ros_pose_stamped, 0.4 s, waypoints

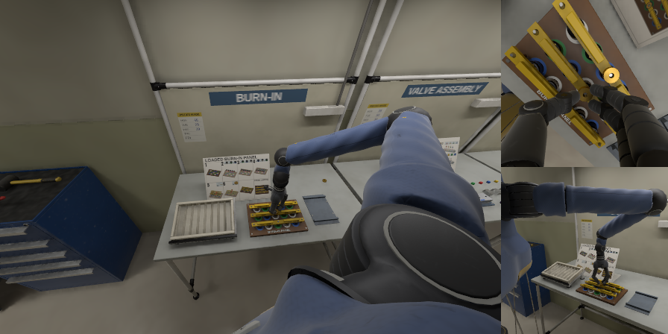R 507 -522 83, -1 0 -100, 32 -95 0, 15, tips 0 -19 176, 15 18 178, -15 18 178. Base. Camera 124 -61 889, 62 -45 -64, -59 -81 0
pose: {position: {x: 0.5071, y: -0.5224, z: 0.0832}, orientation: {x: 0.987, y: 0.163, z: -0.003, w: 0.001}}
gripper: {position: 0.0147}
thumb: {thumb_x: 0.0000, thumb_y: -0.0192, thumb_z: 0.1764}
index: {index_x: 0.0152, index_y: 0.0182, index_z: 0.1778}
middle: {middle_x: -0.0152, middle_y: 0.0178, middle_z: 0.1777}
base: {forward: 0.0000, left: 0.0000, turn_left: 0.000}

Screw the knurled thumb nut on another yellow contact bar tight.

pose: {position: {x: 0.5066, y: -0.5214, z: 0.0773}, orientation: {x: 0.997, y: 0.075, z: -0.003, w: 0.000}}
gripper: {position: 0.0143}
thumb: {thumb_x: 0.0000, thumb_y: -0.0193, thumb_z: 0.1765}
index: {index_x: 0.0152, index_y: 0.0183, index_z: 0.1776}
middle: {middle_x: -0.0152, middle_y: 0.0176, middle_z: 0.1776}
base: {forward: 0.0000, left: 0.0000, turn_left: 0.001}
